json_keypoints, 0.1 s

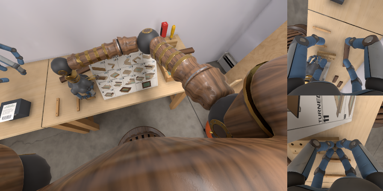R 512 263 62, 0 0 -100, -76 65 0, 16, tips 0 -18 179, 18 0 179, 0 18 179, -18 0 179. L 595 531 304, 0 0 -100, 46 89 0, 88, tips 0 54 179, 53 0 179, 0 -54 179, -54 0 179. Base. Camera 95 -11 742, 41 -11 -91, -26 -97 0
{"right": {"points": [511.6, 263.2, 182.1, 525.4, 251.4, 62.1, 498.0, 274.8, 62.1], "thumb": [0.0, -17.7, 178.5], "index": [18.2, -0.4, 178.7], "middle": [0.3, 18.0, 178.7], "ring": [-18.3, -0.4, 178.9]}, "left": {"points": [595.0, 530.6, 423.7, 619.9, 578.6, 303.7, 570.7, 482.5, 303.6], "thumb": [0.0, 53.9, 179.3], "index": [53.5, 0.0, 178.6], "middle": [0.2, -53.7, 179.0], "ring": [-53.5, 0.0, 178.8]}, "base": [0.0, 0.0, 0.000]}

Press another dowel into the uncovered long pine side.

{"right": {"points": [512.2, 263.1, 176.1, 526.4, 251.3, 56.1, 498.6, 275.1, 56.1], "thumb": [0.0, -18.0, 178.7], "index": [18.5, -0.3, 178.8], "middle": [0.3, 18.3, 178.9], "ring": [-18.6, -0.4, 179.1]}, "left": {"points": [595.2, 530.4, 423.9, 620.2, 578.7, 304.0, 570.8, 482.2, 303.8], "index": [53.3, 0.1, 178.5], "middle": [0.1, -53.6, 179.1], "ring": [-53.5, 0.0, 178.9]}}
